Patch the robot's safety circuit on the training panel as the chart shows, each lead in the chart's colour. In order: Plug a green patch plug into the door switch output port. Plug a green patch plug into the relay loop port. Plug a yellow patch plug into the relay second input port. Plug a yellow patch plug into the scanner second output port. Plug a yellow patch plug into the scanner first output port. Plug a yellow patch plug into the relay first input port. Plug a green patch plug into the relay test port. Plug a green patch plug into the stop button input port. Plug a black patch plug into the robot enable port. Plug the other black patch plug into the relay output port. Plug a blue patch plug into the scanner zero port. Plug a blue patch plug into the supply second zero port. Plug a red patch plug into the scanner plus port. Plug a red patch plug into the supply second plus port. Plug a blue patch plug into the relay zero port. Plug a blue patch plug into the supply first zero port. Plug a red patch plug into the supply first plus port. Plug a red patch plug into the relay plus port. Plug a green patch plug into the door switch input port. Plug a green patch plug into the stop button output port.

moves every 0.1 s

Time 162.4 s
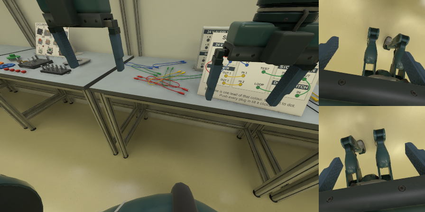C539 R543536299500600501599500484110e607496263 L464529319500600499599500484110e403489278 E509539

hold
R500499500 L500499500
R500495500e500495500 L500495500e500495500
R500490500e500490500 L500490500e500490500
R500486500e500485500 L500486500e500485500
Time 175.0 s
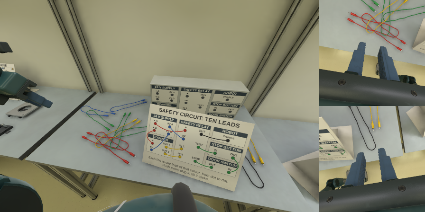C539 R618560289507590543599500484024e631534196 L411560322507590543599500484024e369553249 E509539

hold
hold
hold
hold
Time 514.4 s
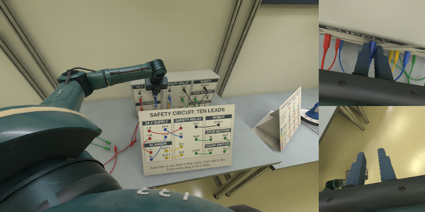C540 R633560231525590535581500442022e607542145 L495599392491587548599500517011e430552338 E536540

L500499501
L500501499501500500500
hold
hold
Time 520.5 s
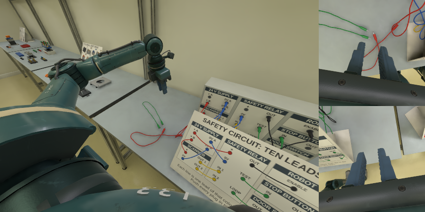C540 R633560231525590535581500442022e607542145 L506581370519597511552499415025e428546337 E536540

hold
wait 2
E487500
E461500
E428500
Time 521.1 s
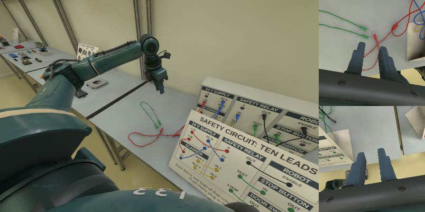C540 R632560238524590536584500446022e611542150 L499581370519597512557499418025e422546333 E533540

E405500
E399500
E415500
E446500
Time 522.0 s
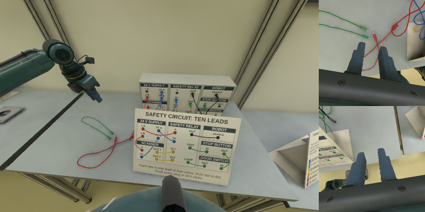C540 R613560298504590543600500492022e635542211 L432581352511597520589499454025e382546284 E505540

hold
L503506499499502500500
L507514498498506501500
L513526497497511502500
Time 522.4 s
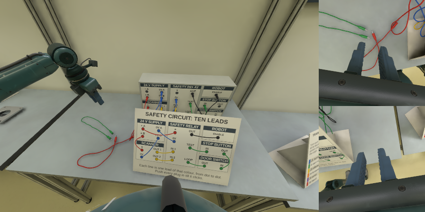C540 R613560298504590543600500492022e635542211 L434585352511598517586499449025e383546284 E505540

L519537495496515503500
L524549493495519504500
L527555493495522505500
L526557493496522506500
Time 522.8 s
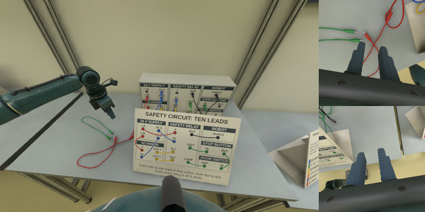C540 R613560298504590543600500492022e635542211 L445607349508599507567500426025e388553289 E505540

L524555493497520505500e518518514
L518548494498515504500e515514511
L512538496499510502500
L506526499499505501500
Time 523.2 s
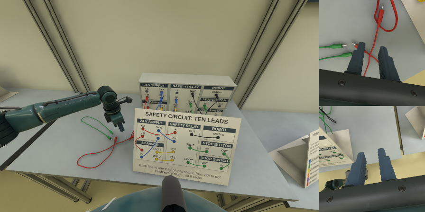C540 R613560298504590543600500492022e635542211 L452626346505600502551500414025e394560294 E505540

L502515500
L500506500
hold
hold
hold
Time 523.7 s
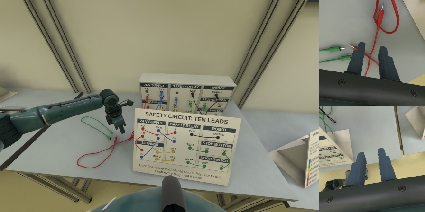C540 R613560298504590543600500492022e635542211 L452628346504600502551500414025e395562295 E505540

L500505499500500500495
L500513497500499500500
L499523494500498500500
L499529493501498500500
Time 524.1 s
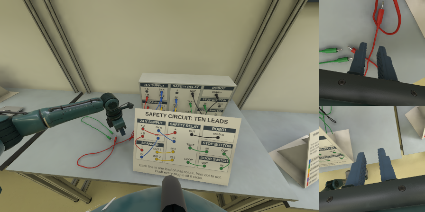C540 R613560298504590543600500492022e635542211 L452634345504600502552500415020e395564294 E505540

L499531493500498500500
L499527495500498500500
L500519497
L501511499
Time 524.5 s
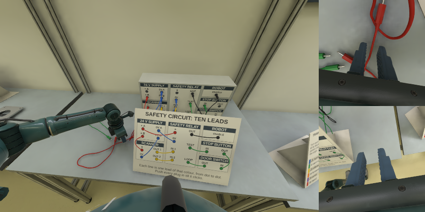C540 R613560298504590543600500492022e635542211 L451645343504600503554500416020e396569292 E505540

hold
L500501500
hold
hold
L500501500
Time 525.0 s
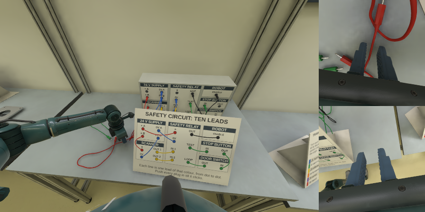C540 R613560298504590543600500492022e635542211 L452646343504600503554500416020e396569292 E505540

L500503500
L500504500
L500504500
L500504500
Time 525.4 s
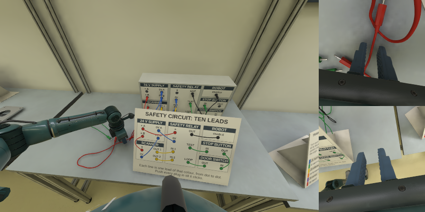C540 R613560298504590543600500492022e635542211 L451648343504600503554500416020e397570292 E505540

L500505500
L500505500
L500505500
L500504500
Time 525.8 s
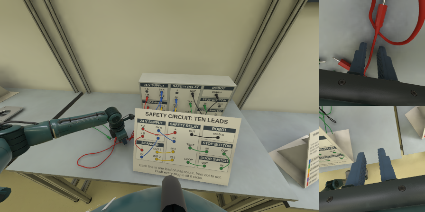C540 R613560298504590543600500492022e635542211 L452649343504600503554500416020e397571293 E505540

L500500500
hold
hold
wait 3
L499500500500500500480
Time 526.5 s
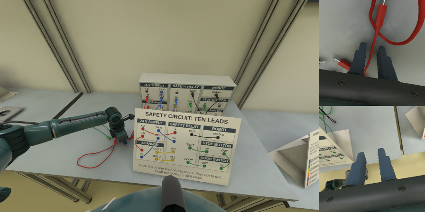C540 R613560298504590543600500492022e635542211 L452649343504600503554500416020e397571292 E505540

hold
L500500500
hold
hold
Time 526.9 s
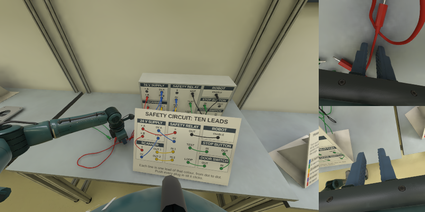C540 R613560298504590543600500492022e635542211 L451649343504600503554500416012e397571292 E505540

hold
hold
hold
hold
hold
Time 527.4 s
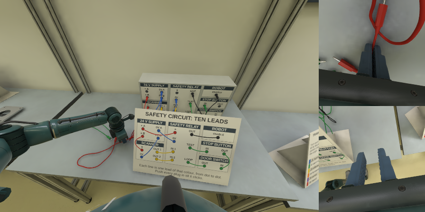C540 R613560298504590543600500492022e635542211 L451649343504600503554500416003e397571292 E505540

L498497500
L494493499500502500500
L489486497500504500500
L484480496500506500500
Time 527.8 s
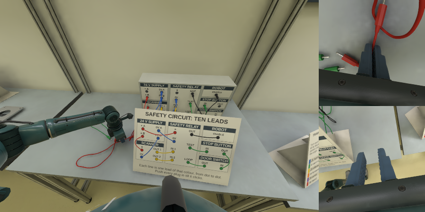C540 R613560298504590543600500492022e635542211 L449646342504600503552500414003e395569291 E505540

L479474496500507500500
L476471495500508499500
L474473495500508500500
L472478494500508500500
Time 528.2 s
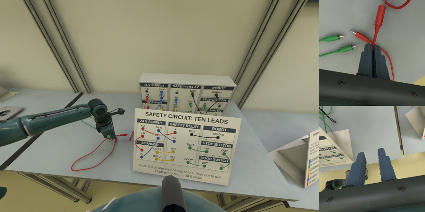C540 R613560298504590543600500492022e635542211 L439635340505600503542501409003e387562285 E505540

L469485492499508500500
L466491491499508500500
L464497491500508500500
L463502491500508500500
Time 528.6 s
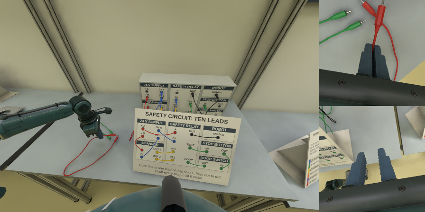C540 R613560298504590543600500492022e635542211 L425630337505600502530500405003e379558276 E505540

L463508492500509500500
L465513492500509500500
L469518493500509501500
L472521495500508501500
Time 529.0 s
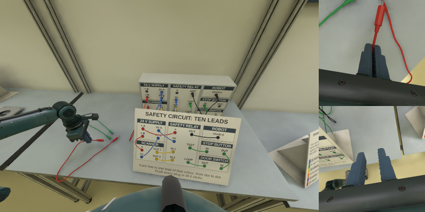C540 R613560298504590543600500492022e635542211 L410635333505600501517500401003e375556269 E505540

L479522497500506500500
L485521497500505500500
L492518498
L497514500
